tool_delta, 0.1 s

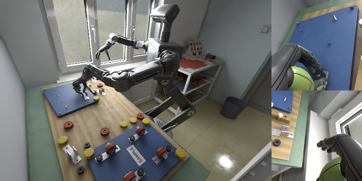R -288 390 1191, 1 100 0, -95 1 -30, 96, tips 15 -12 123, 21 106 124, 4 106 125, -13 107 122, -28 104 102. L -370 520 786, -1 100 0, 99 1 -11, 15, tips 21 -31 124, 22 -61 125, 4 -61 125, -10 -43 56, -22 -42 51. Base. Camera 565, 4 52 85, 100 -8 0

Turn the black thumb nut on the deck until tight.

R500500500500500500500t500500500i500500500r500500500l500500500 L501499499499500485501t499502500i500498500m499498500r500501500l500500500 B500500500
